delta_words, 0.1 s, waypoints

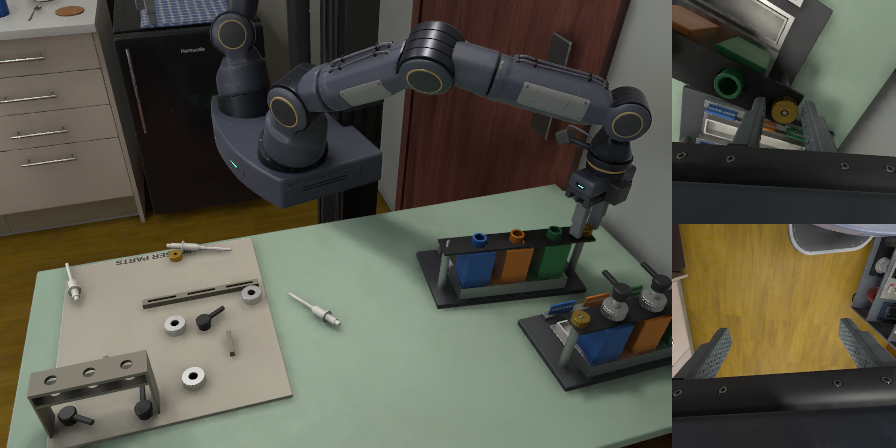R -460 470 1425, 0 100 0, 47 0 -88, 110. L 453 642 811, 0 100 0, 85 0 52, 36. Base. Camera 775, 0 62 78, 100 -1 0

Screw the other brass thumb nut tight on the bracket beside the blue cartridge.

R right 0 tipaway 0 L left 7 up 18 tipaway 0 B500500499
